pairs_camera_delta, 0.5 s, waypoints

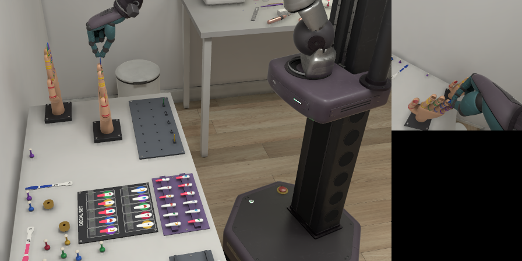R -271 -220 1327, -15 81 57, -99 -9 -13, 0, tips 15 40 124, 17 52 125, 6 45 63, -10 43 56, -22 42 51. Base. Camera 1629, 1 -81 -58

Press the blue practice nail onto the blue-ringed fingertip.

position x=-2 y=+6 z=+4 rotation rx=+0.6 ry=+2.3 rz=+3.7 grip=+1 thumb thumb_x=+3 thumb_y=+11 thumb_z=-4 index index_x=+2 index_y=-10 index_z=-4 middle middle_x=+0 middle_y=+0 middle_z=+0 ring ring_x=+0 ring_y=+0 ring_z=+0 little little_x=+1 little_y=-1 little_z=+0
